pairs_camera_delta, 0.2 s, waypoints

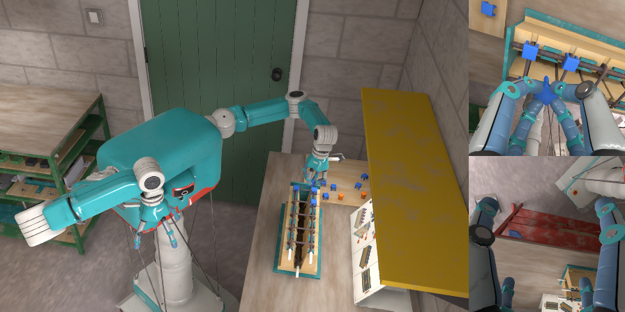R -218 212 1204, -1 78 63, 68 -45 57, 126, tips 0 -73 123, 72 0 123, 0 72 123, -72 0 123. L 295 94 1605, -11 79 61, 78 44 -44, 17, tips 0 14 123, 15 0 123, 0 -16 123, -15 0 123. Base. Camera 1287, 1 -78 -62

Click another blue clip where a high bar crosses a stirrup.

R: position x=+0 y=+0 z=+0 ring ring_x=+0 ring_y=+0 ring_z=+0 | L: position x=-19 y=+11 z=-2 rotation rx=+0.4 ry=-6.4 rz=-6.4 grip=-15 thumb thumb_x=+0 thumb_y=-14 thumb_z=-8 index index_x=-20 index_y=+2 index_z=-11 middle middle_x=+0 middle_y=+18 middle_z=-10 ring ring_x=+20 ring_y=+2 ring_z=-11 | base forward=+0 left=+0 turn_left=+0.0
